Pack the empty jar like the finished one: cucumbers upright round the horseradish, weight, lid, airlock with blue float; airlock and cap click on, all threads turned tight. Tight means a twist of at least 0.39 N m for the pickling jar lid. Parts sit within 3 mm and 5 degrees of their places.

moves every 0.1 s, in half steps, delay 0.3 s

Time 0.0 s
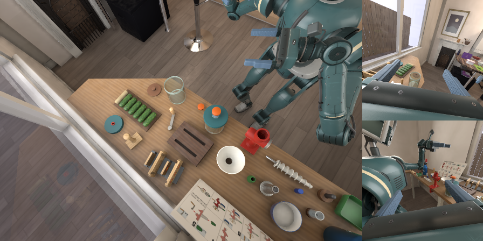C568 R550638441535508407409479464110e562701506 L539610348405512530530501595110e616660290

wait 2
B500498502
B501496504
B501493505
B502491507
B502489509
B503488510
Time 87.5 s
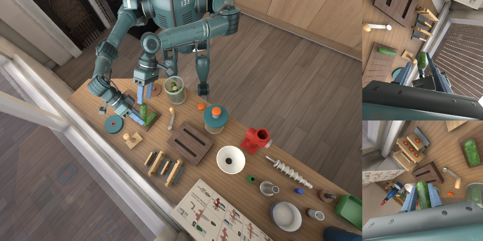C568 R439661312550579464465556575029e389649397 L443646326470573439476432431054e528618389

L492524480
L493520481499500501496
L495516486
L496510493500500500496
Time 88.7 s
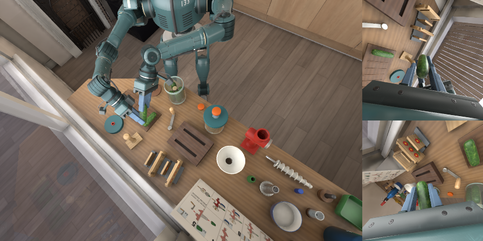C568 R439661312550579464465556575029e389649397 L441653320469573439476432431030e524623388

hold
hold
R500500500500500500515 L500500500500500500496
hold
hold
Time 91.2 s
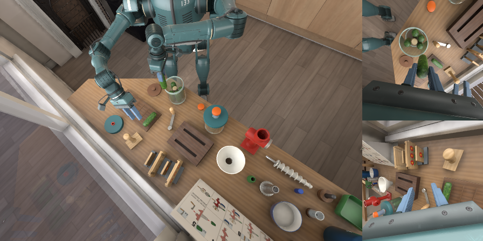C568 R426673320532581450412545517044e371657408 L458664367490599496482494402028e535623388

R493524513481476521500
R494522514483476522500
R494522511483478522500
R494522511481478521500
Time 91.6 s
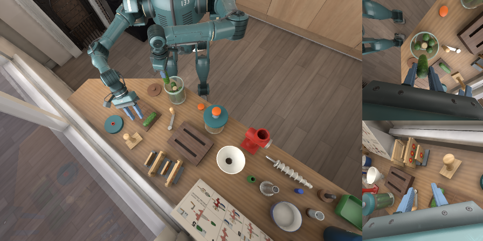C568 R425679322528578444405531496044e366660412 L459665371491600501483500401028e535623388

R494524511481476521500
R494522511483478519500
R496518510485482517500
R496512507490488512500
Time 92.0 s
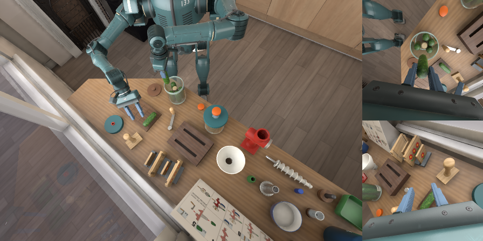C568 R424684325526574438404514476044e362662416 L459665371491600501483500401028e535623388

R500504503
hold
hold
R500500500500500500500 L500522503501500499500
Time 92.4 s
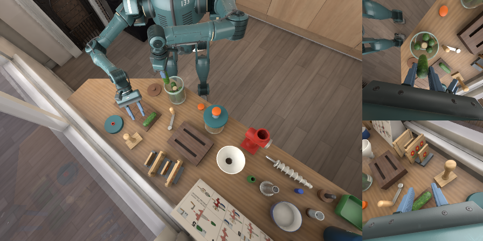C568 R423687326525571434407500464044e360663419 L459665371491600501483500401028e535623388

L500542506503500497500
L500546503
L500538500
L500532500
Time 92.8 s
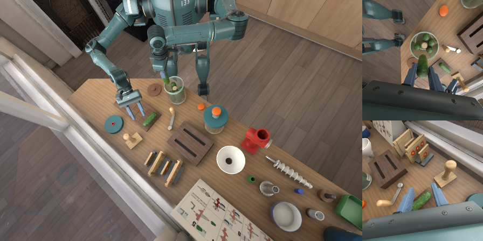C568 R423687327525570434407500464044e360663419 L459668371492600502483500401028e535625387

L500526500
L500522500
L500524500
L500534500
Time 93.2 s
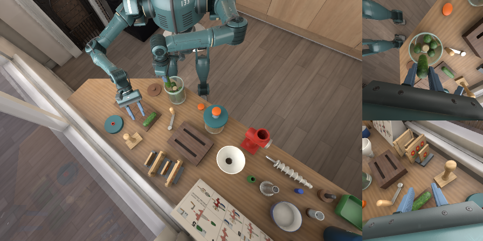C568 R423687326525571434407500464044e360663419 L459676371492600502483501401028e536629386

L500542500
L500552500
L500556500
L499552499
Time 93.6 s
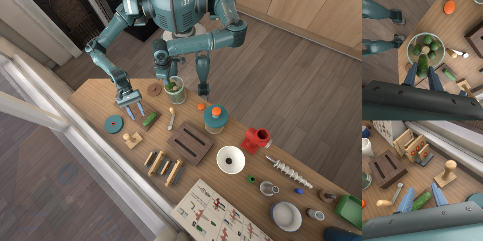C568 R423687326525571434407500464044e360663419 L458682371492600502483501401028e536632385

L499542499
L499524501
L499508501
hold
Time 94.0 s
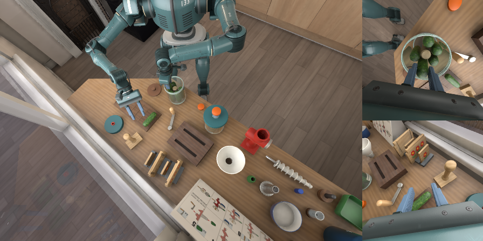C568 R423687326525571434407500464044e360663419 L458693371492600502483501401028e536638385

hold
hold
L503498500501502501500
L503500500501502501510
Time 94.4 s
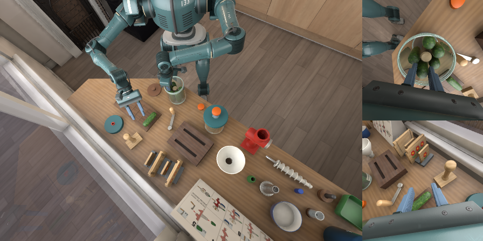C568 R423687326525571434407500464044e360663419 L458696371492600502483501401028e536638385

L500500500501500501505
hold
L500500500
hold
hold
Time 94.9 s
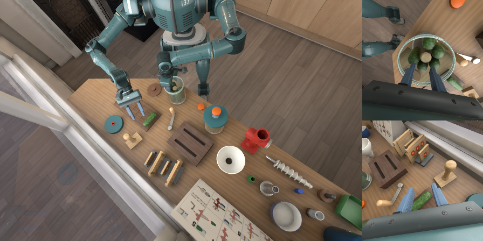C568 R423687326525571434407500464044e360663419 L458696371491600503482502402033e537638385

R500502500500502500500 L500498500
R501506501501512501500 L500484500
R504514504503524500500 L500468500
R507518507503532500500 L500456500
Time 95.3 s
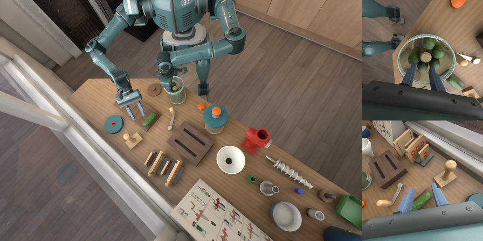C568 R423687326525571434406500465044e360663419 L459696371491600503482502402033e537639385

R508520509503536500497 L500448497499500499503
R507520507503536500500 L502438484493502501500
R507520507503536500500 L505430470484504504503
R508520509503538500500 L508436454476504507500
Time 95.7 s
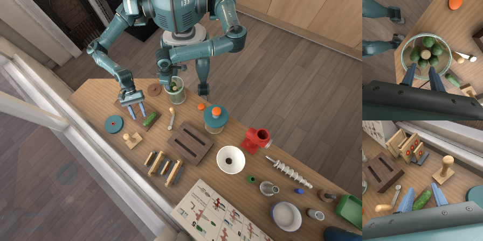C568 R424690328513572431402501483044e363665416 L459688371491600503483502402033e537634385

R508520509504538502500 L508446442470506509503
R507520510504538502500 L510450435467506509500e521470510
R507520510503538500500 L510450432466506508504
R507520510503538500500 L509450434466506508500
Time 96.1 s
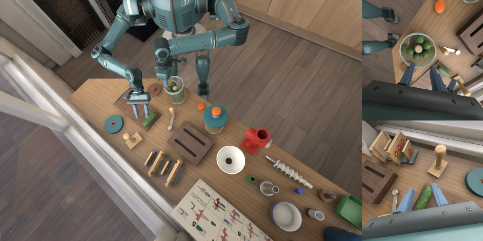C568 R425694329494573432401501510043e370668411 L460675364488599490480488403042e540627387

R508520512503536500497e537496475 L510450435467506509503
R508520512503536500500e532476472 L510448435467506509500
R505518511503536500500e532470472 L509448437467506509504
R505516511503532500500e532474475 L509448437466506508500
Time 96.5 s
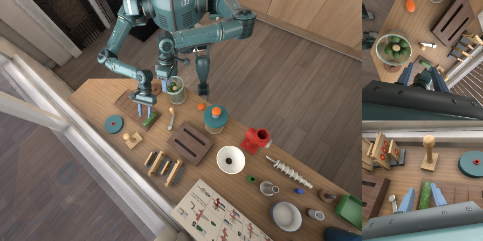C568 R427698331476575438407501538038e379670406 L462664350481593467477463410049e544623389

R505512509503526500500e529480481 L510450438467506509500
R504506504501516499500e517488489 L508458451473506506500
L505470465480504505500
L502484482
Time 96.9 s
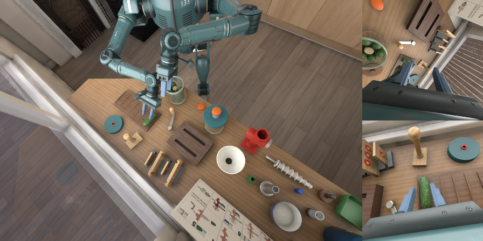C568 R428702334462576448419500559038e385664401 L464653336473580447476441423053e548621390

hold
hold
hold
R492516491e497494500
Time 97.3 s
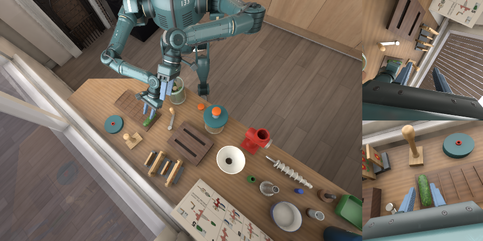C568 R428703334460576450422500563038e385664401 L465647329469573439476432431053e550621391

R483530483500500500503e494488500
R479536478
R482534478501498501500
R485530481
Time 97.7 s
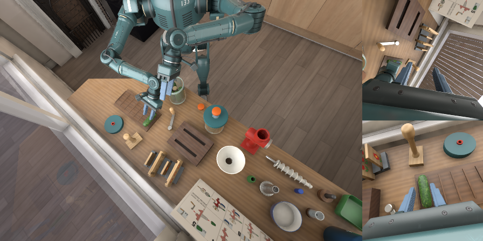C568 R427706332460577450422500563039e385663401 L465647329470573439476432431053e550621391

R488524487
R490518490
R492514491
R494508494
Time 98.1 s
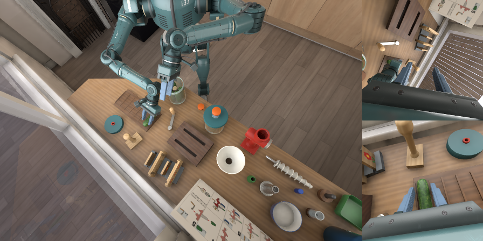C568 R424712328459577450422499562041e385664401 L465647329470573439476432431053e550621391

hold
hold
R500500500499500499496
hold
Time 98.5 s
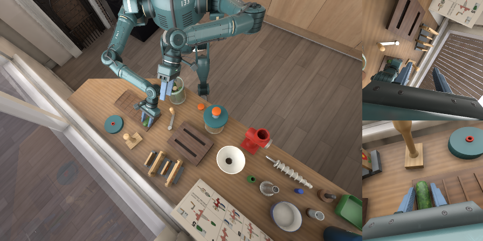C568 R422714327460577450422499562041e385665401 L465647329470573439476432431053e550621391

hold
R501500499500500500496
hold
R500500500500500500496
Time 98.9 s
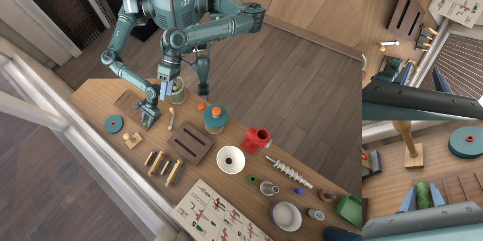C568 R422714327460577450422500562037e385665401 L465647329470573439476432431053e550621391

hold
R500498500500500500496
hold
R500500500500500500496
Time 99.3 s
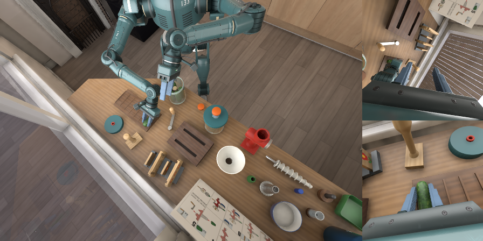C568 R422714327460577450422500562030e385665401 L465647329470573439476432431053e550621391

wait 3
R500476500
R501454499501500499500
R506438494503502492500
R507438493503502483500
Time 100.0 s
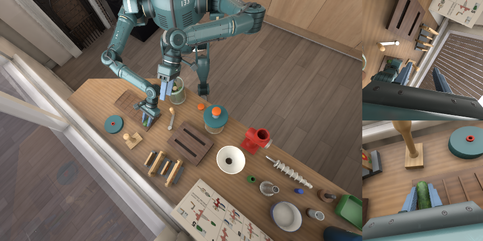C568 R422714327460577450422500562029e385665401 L465647329470573439476432431053e550621391

R513438488505502473500
R516448485506504466500
R519452482506504463500
R519454482505504462500
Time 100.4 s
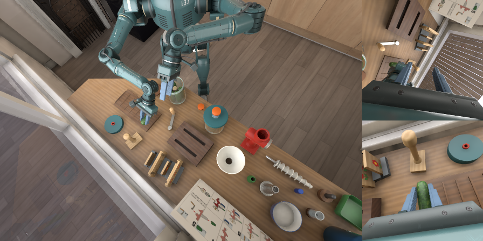C568 R424701326466581452422505563029e383659401 L465647329470573439476432431053e550621391

R519454482505504462500
R519454482505504462500
R519454482505502462500
R519454482505502462500 L497498500
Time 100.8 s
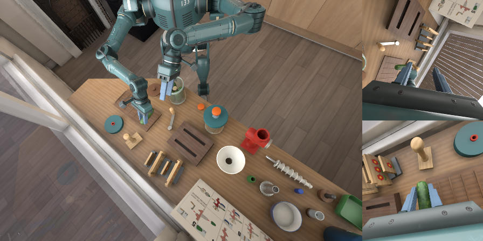C568 R428691322489589457428522566029e383656400 L465647329470573439476432431053e550621391

R519452482506504463500 L479494501
R519452482508504462500 L459486503
R519452482507504461500 L435478507
R519450482505504462500 L421474507
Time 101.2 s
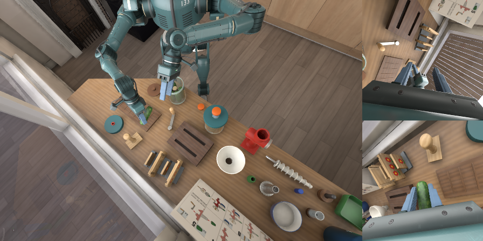C568 R432681318513591461438538568029e384654399 L464647329470573439476432431053e548621391

R517450483506504463500 L422486500
R517450483506504463500 L437500489
R516456485505504468500 L461514479
R514466486503502475500 L482520478
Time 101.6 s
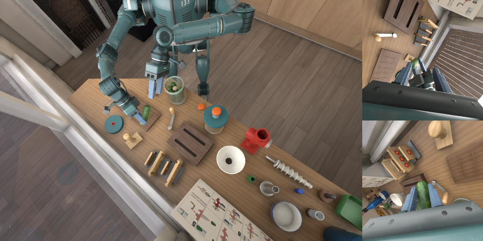C568 R436670315538586466452550572029e388651398 L450643330470573439476432431053e534618389

R509480492502502484500 L495514486
hold
hold
hold
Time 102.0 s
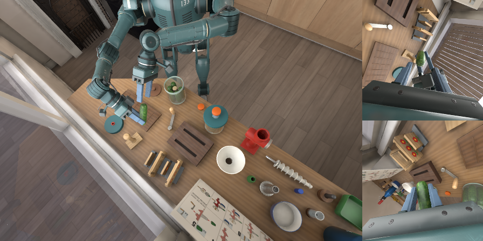C568 R439662312555577468465556575029e391649397 L443646326470573439476432430053e527620389

L500500500
hold
hold
L499510490500502500496
L498520480501502501500
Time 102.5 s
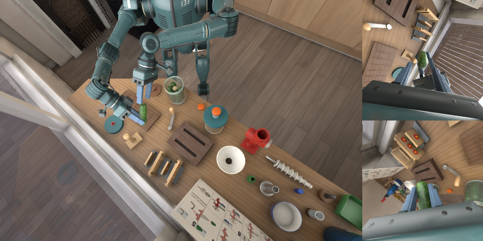C568 R439661312556577468466556575029e390649397 L442646326470573439476432431053e527620389

L498524477503502500496
L495522480501502501496
L495520483500500500496
L495518486500500500496
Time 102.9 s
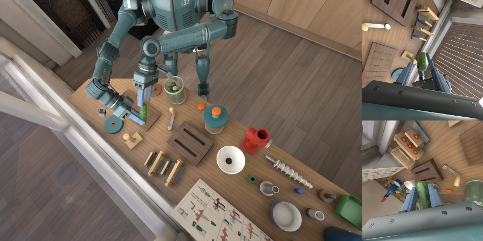C568 R439661312556577468466556575029e390649397 L442649323469574440476433430046e526622388

L496510493500500500496
L499504496500500500496
hold
L500500500500500500496
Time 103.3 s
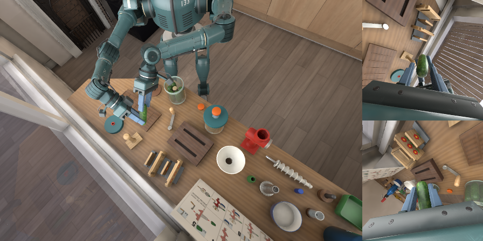C568 R439661312556577468466556575029e390649397 L441653320468574440476433430038e524625387

hold
L501500501500500500496
hold
L500498500500500500496
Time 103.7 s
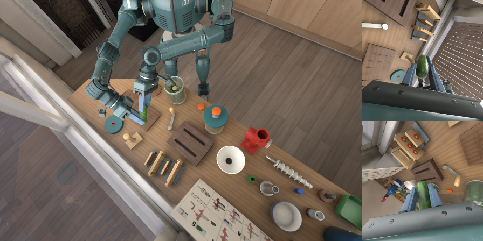C568 R439661312556577468466556575029e390649397 L441653320468574440475433430033e524625387

hold
L500498500500500500496
R500500500500498500506
hold
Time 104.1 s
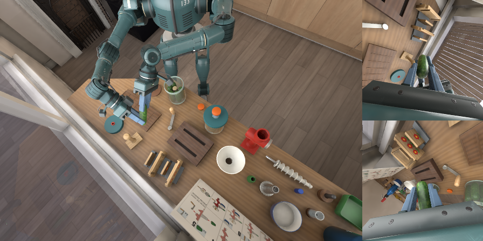C568 R439661312556577468466556575029e390649397 L441653320468574440475433430028e524625387

hold
hold
hold
R499502501500500500516
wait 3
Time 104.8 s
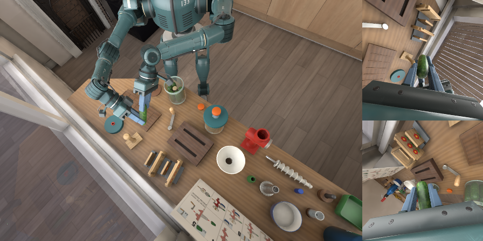C568 R439661312556577468466556575028e391649397 L441653320468574440476433430028e524625387

hold
hold
R490494498
R470484498499500501500
R462486509496494504500 L501494507
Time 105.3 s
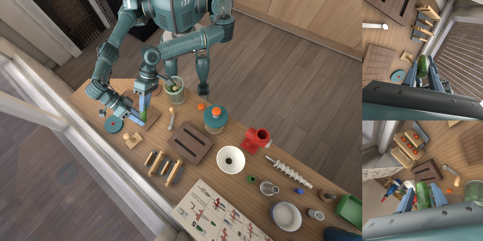C568 R439662312556577468466556575044e390649397 L441653320468574440475433430028e524625387

R464500526488484508500 L507482521500502500500
R476516542484476512500 L512478530502510496500
R488526551483472514500 L515486536502522490500
R497530552481470515500 L516498537503528486500
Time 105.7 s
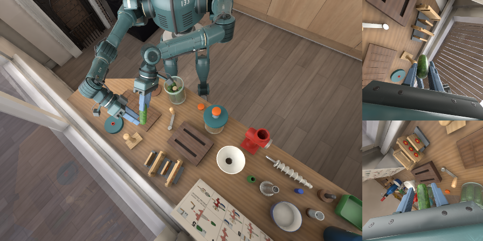C568 R432660314555577468460558571044e386649398 L442651322468574440475433430028e525624388

R497532552480470514500 L515506536503532486500
R497532552480470514500 L513510534505534485500
R497532552481470515500 L515512533505534485500
R497530552481468515500 L513512534505532485500
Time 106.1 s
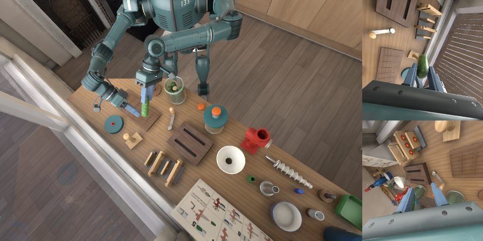C568 R430666325553578468440562551044e375658405 L445650329464578448457437436028e532623388

R497530552483470514500 L515512533503532486500
R497530552481470512497 L515512533503534486500
R497532552480470514500 L515512533505534485500
R497532552481470515500 L515510533503532483500
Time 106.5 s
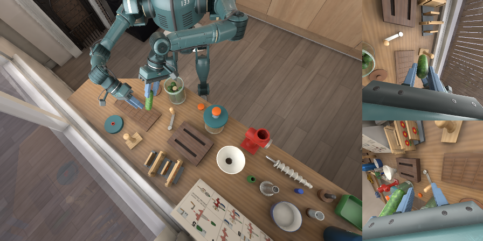C568 R429673336552579468425560527044e367663412 L448652337462583460435445447028e536624387

R497530552481470515500 L515510533503532483500
R496530554480470514500 L518510533505532485500
R496530551480470514500 L518512533505532485500
R496530551483470514500 L518510533503532486500
